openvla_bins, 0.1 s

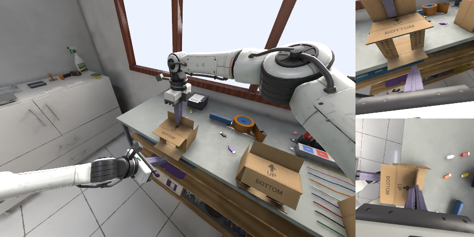R 4 9 569, 1 79 62, 56 -52 65, 2. L -65 191 544, 55 18 82, 70 44 -56, 0. Base. Head -7 38. Camera 479, 0 -79 -61

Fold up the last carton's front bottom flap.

128 128 128 128 128 128 0 131 126 132 128 129 129 1 128 128 128 128 128
